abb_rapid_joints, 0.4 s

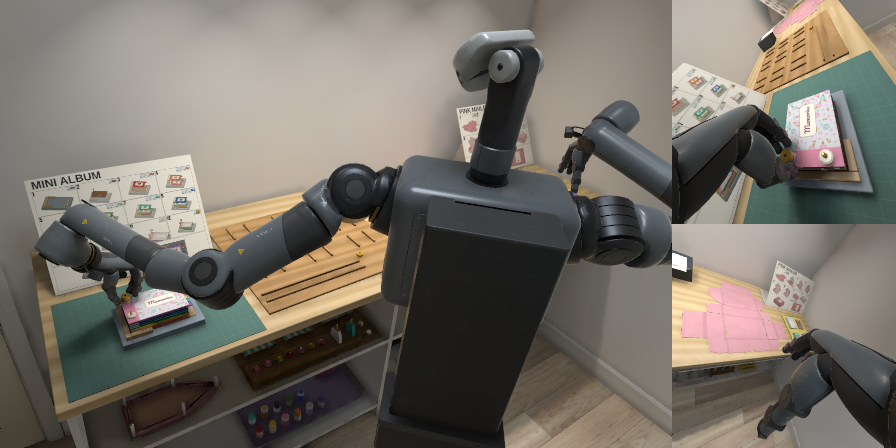R joints 27 79 -12 130 65 -82 50, 536 -282 339, 0 0 -100, 100 0 0, 96, tips 17 -13 122, 29 106 123, 6 107 125, -18 107 121. L joints -40 46 66 67 90 -92 -86, 47 737 85, -1 0 -100, -96 29 1, 26, tips 17 -26 124, 25 -68 125, 6 -68 125, -13 -40 66. Torso joints 719. Base. Camera -700 115 847, 84 15 -52, 21 -97 7
T_ROB_R: MoveAbsJ [27.1,79.4,-12.0,129.7,64.6,-81.7,49.7], vmax, fine, tool0;
T_ROB_R: g_MoveTo 96.0;
T_ROB_R: Set_thumb [16.8,-12.7,121.9];
T_ROB_R: Set_index [29.1,106.0,123.5];
T_ROB_R: Set_middle [5.6,107.0,124.6];
T_ROB_R: Set_ring [-18.0,106.8,121.1];
T_ROB_L: MoveAbsJ [-39.6,45.6,65.7,66.7,90.4,-92.3,-85.6], vmax, fine, tool0;
T_ROB_L: g_MoveTo 25.6;
T_ROB_L: Set_thumb [17.1,-25.7,123.8];
T_ROB_L: Set_index [25.4,-67.9,125.3];
T_ROB_L: Set_middle [5.6,-67.7,125.0];
T_ROB_L: Set_ring [-13.1,-40.0,66.4];
Set_torso [719.0];
Set_base [0.0,0.0,0.0];

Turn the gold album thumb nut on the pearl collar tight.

T_ROB_R: MoveAbsJ [27.0,79.4,-12.0,129.8,64.6,-81.6,49.7], vmax, fine, tool0;
T_ROB_L: MoveAbsJ [-41.2,24.3,67.8,96.4,65.5,-68.4,-30.6], vmax, fine, tool0;
T_ROB_L: g_MoveTo 26.0;
T_ROB_L: Set_thumb [17.2,-25.8,123.9];
T_ROB_L: Set_index [25.1,-67.9,125.3];
T_ROB_L: Set_middle [5.6,-68.2,125.1];
T_ROB_L: Set_ring [-13.3,-40.2,66.1];
